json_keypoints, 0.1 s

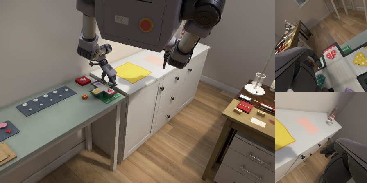R 623 -14 195, 0 0 -100, 100 0 0, 96, tips 15 -12 123, 26 105 124, 5 106 125, -16 106 122, -40 102 103. L 376 310 59, 0 0 -100, 18 98 0, 32, tips 16 -14 110, 24 -78 111, 5 -44 73, -11 -40 65, -27 -38 58. Base. Camera -777 -267 872, 80 25 -55, 36 -93 10
{"right": {"points": [622.7, -13.6, 315.4, 564.7, -13.5, 195.4, 680.7, -13.6, 195.3], "thumb": [15.0, -12.0, 123.1], "index": [25.9, 105.4, 124.4], "middle": [5.0, 106.3, 125.3], "ring": [-16.1, 106.2, 121.7], "little": [-39.7, 102.0, 103.2]}, "left": {"points": [376.4, 309.6, 179.0, 381.0, 334.9, 59.0, 371.8, 284.1, 59.0], "thumb": [15.7, -14.5, 109.8], "index": [23.8, -78.4, 110.9], "middle": [5.0, -43.9, 72.8], "ring": [-11.3, -39.8, 65.0], "little": [-27.3, -38.5, 58.1]}, "base": [0.0, 0.0, 0.000]}

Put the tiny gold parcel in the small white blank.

{"right": {"points": [622.6, -13.6, 315.3, 564.6, -13.6, 195.3, 680.6, -13.6, 195.3]}, "left": {"points": [375.6, 310.0, 199.0, 380.0, 335.4, 79.0, 370.9, 284.3, 79.1], "thumb": [15.8, -14.2, 109.8], "index": [23.6, -79.0, 111.7], "middle": [5.0, -43.9, 73.2], "ring": [-11.4, -39.9, 66.0], "little": [-27.5, -38.5, 58.6]}, "base": [0.1, 0.0, 0.000]}
